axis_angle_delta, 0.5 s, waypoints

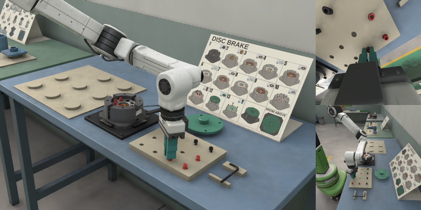R 554 -463 38, 0 0 -100, -50 -86 0, 10. Base. Camera -156 -1061 641, 66 61 -43, 69 -73 3

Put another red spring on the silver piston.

position: 0.6 1.4 4.9; gripper: 0.0
base: 0.0 0.0 0.0
